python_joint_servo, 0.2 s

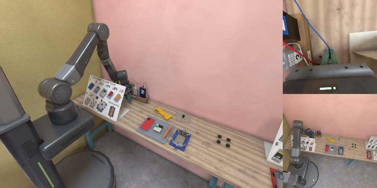R joints -3 62 92 -31 30 120, 563 -91 39, 0 -26 -97, -100 0 0, 6. Torso joints 439. Base. Camera -229 -712 711, 72 45 -52, 54 -84 2
arm.servo_j([-0.048, 1.079, 1.605, -0.541, 0.532, 2.095])
arm.gripper.move(0.006)
torso.move(0.439)
base.move(0.000, 0.000, 0.000)

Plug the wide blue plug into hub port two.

arm.servo_j([-0.044, 1.074, 1.607, -0.513, 0.520, 2.067])
arm.gripper.move(0.000)
